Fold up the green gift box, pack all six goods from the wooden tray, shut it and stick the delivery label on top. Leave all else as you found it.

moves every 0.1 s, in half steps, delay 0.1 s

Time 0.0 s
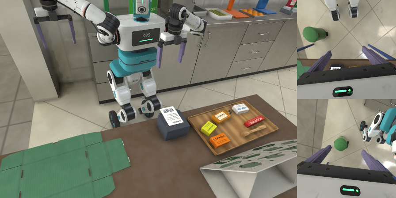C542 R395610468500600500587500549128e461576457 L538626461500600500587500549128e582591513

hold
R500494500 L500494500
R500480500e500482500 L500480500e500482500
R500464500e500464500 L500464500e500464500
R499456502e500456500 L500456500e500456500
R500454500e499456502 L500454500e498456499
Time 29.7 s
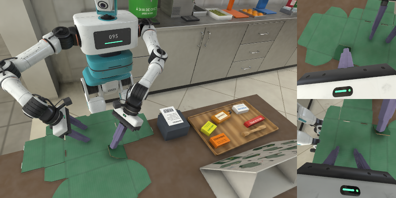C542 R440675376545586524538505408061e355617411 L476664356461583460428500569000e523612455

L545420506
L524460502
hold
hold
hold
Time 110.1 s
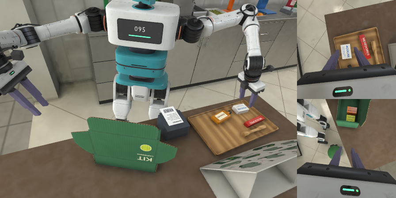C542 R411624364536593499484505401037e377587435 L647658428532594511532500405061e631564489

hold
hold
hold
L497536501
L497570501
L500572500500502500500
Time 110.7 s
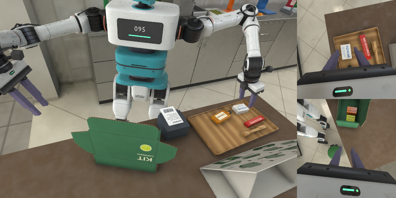C542 R411624364536593499485505401037e377587435 L647666428532594511532500405061e633565485

L499556502
L499530502
L500508500
hold
L500500500500500500460
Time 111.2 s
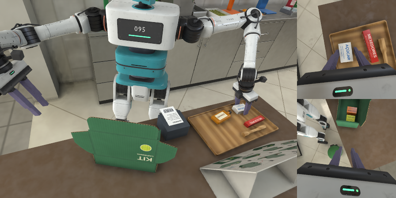C542 R411624364536593499485505401037e377586435 L647674428532594511531500405061e634567481

L500500500500500500460
L500500500500500500460
hold
L500500500500500500460
L500500500500500500490
L500496500500500500490
L500472500500500500490
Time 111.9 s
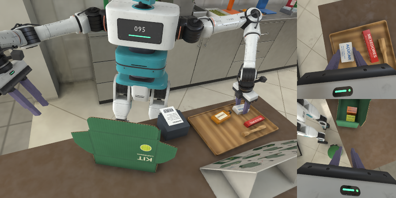C542 R411624364536593499485505401037e377587435 L647674428532594511531500405049e634567481

L500446500e490492529
L500438500e488492532
L500444500e489492526
L500464500
L500484500
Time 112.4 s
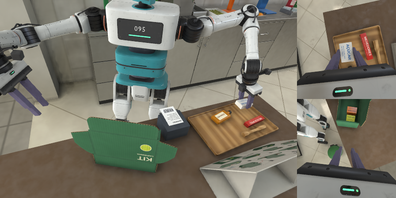C542 R411624364536593499485505401037e377586435 L647660428532594511531500405049e632564488

hold
hold
hold
L474474485500512500500
L445454463500524500500
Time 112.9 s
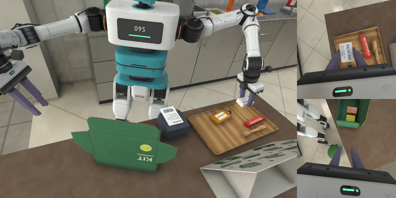C542 R411623364536593499485505401037e377586435 L645657427532594509528500404049e631564489

L422466438500536500500
L410488417502546501500
L409498394500550500500
L411500379500550500500
L398500385500548500500
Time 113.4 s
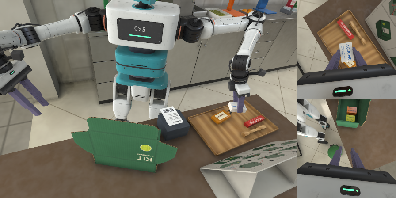C542 R411623364536593499484505401037e377586435 L621652402534594496486501401049e637571466

L383498399499548502500
L372498414497550501500
L366498428499550502500
L364498444500550500500e458540381
L366498456500550500500e451528390
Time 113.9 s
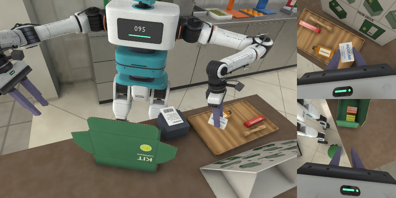C542 R411624364536593499485505401037e377586435 L585652380528594481442501419049e631585431

L370498465499550502500
L374500473499550502500
L378498471499550502500
L381498465499550502500
L382498456499550502500
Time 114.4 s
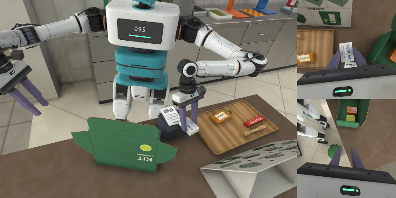C542 R411624364536593499484505401037e377586435 L550652371516594470411501455049e613592407

L381498449499550502500
L383500443499550502500e425498447
L383502439499548502500
L384510437499548502500
L396528439499544502500
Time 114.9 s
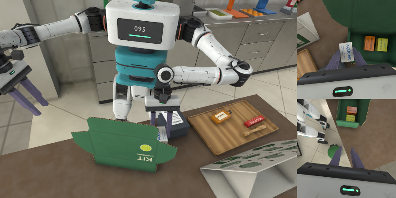C542 R411624364536593499484505401037e377586435 L517653356501594467400501501049e590593392

L438566455499528502500
L481598473498512503500
L501594487
L505568496499500502514
L504536500500500500509
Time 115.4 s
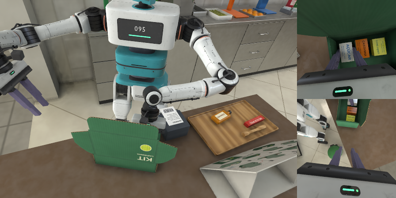C542 R411624364536593499485505401037e377586435 L509674349496594467401501515049e583602392

hold
hold
hold
hold
hold
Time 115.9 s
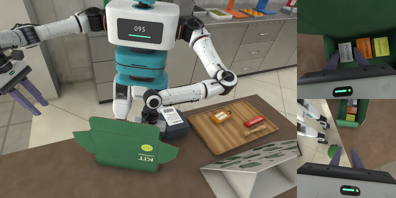C542 R411624364536593499485505401037e377586435 L509675349495594467401501515058e584603392

hold
L496452502
L497404505
L508386510e515444490
L529398517501504498497e529444498
L565436531504508498500
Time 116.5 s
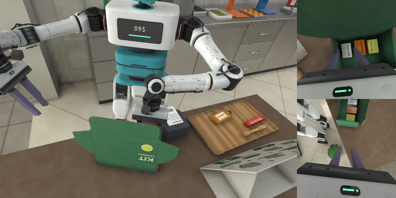C542 R411624364536593499485505401037e377586435 L511652351495594466401501516058e588592391

L598478543505512496494
L613498548505516496500
L617502545506518497491
L616504543507520495500
L618506539508522493500
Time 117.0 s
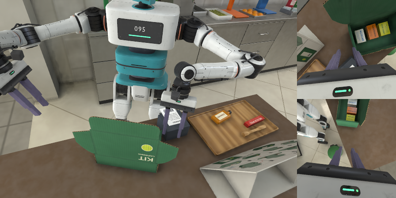C542 R411623364536593499485505401037e377586435 L541650363493596471405503532049e616588409

L619506535508524493500
L619506530508526493495
L619506530508526493500
L619506530508526493497
L620506528510528492500
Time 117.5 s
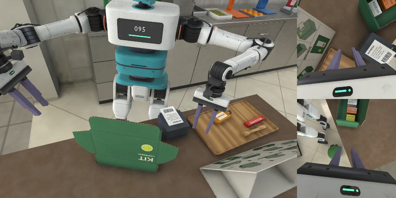C542 R411624364536593499485505401037e377586435 L578651372493598481417505556041e633582437

L620506528510528492497
L620506528508528493500
L620506528508528493497
L619504530508528493500
L621506531508528493500e504490544
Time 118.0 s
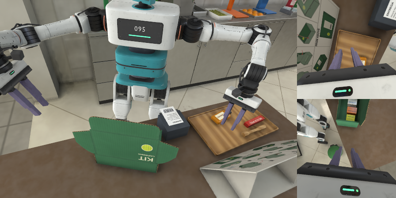C542 R411624364536593499485505401037e377586435 L608652379494599489434504575035e637576456

L622506529510528492500e502500532
L621506527508528491495
L620506528507528492500
L614510527508526493500
L586522520506520494500
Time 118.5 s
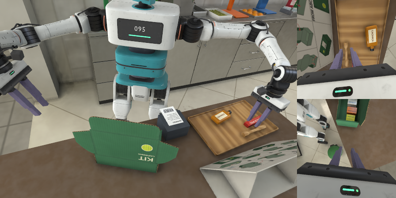C542 R411623364536593499485505401037e377586435 L641654387498600498455501589030e638575462

L553534512503514495500
L526526506502508497500
L508512502
L501504498
hold
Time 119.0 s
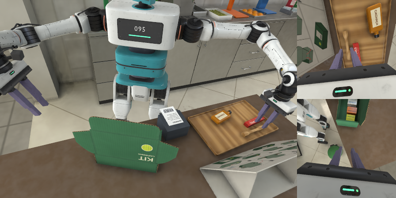C542 R411624364536593499484505401037e377586435 L649660388500600500462500592030e638575461

hold
L499534502
L499568502
L500574500
L502558501
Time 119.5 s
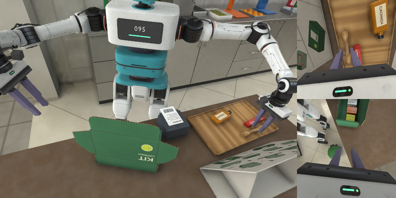C542 R411624364536593499485505401037e377586435 L649671388500600500462500592030e637576457

L501530503
L500508500
hold
L500500500500500500470
hold
